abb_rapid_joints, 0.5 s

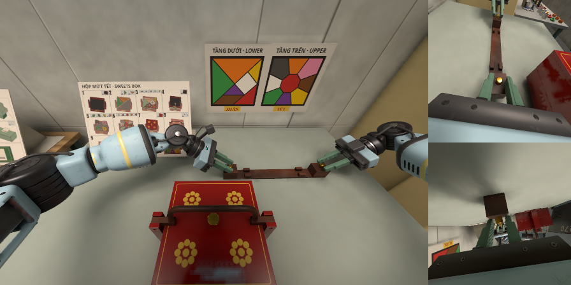R joints 104 57 -79 54 -39 94 -104, 550 -394 56, -10 84 -54, -99 -13 -1, 26. L joints 107 25 -86 83 -56 46 -60, 542 -53 55, -11 -84 -54, -99 13 0, 25. Torso joints 343. Base. Head 0 41. Camera 219 0 451, 75 0 -66, 0 -100 0
T_ROB_R: MoveAbsJ [103.7,57.4,-79.0,53.9,-39.2,94.4,-103.8], vmax, fine, tool0;
T_ROB_R: g_MoveTo 25.5;
T_ROB_L: MoveAbsJ [106.5,25.1,-86.1,83.3,-55.8,46.4,-60.4], vmax, fine, tool0;
T_ROB_L: g_MoveTo 25.3;
Set_torso [343.1];
Set_base [0.0,0.0,0.0];
Set_head [0.1,41.5];

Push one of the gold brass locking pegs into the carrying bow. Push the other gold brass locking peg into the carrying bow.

T_ROB_R: MoveAbsJ [103.7,57.3,-79.0,53.9,-39.2,94.3,-103.8], vmax, fine, tool0;
T_ROB_R: g_MoveTo 1.9;
T_ROB_L: MoveAbsJ [106.5,25.2,-86.1,83.5,-55.9,46.3,-60.3], vmax, fine, tool0;
T_ROB_L: g_MoveTo 1.3;
Set_base [-0.2,0.0,0.0];
